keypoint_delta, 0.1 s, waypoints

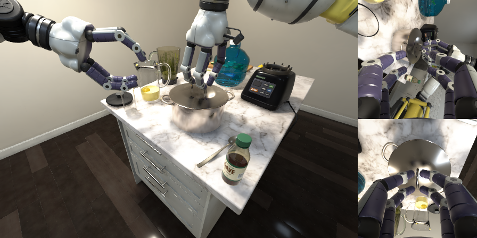R 89 225 581, -4 99 17, -68 9 -73, 14, tips 29 -21 233, 29 19 233, -29 19 233, -29 -21 233. L -156 163 542, 87 44 21, 43 -90 10, 70, tips 29 48 234, 29 -48 234, -29 -48 235, -29 48 234. Camera 415, 0 58 81, 100 0 0

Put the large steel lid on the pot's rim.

R528422476536493542462504462t500473502i500528502m500528502r500474501 L500500499499503500503495501t500500500i500500500m500500500r500500500
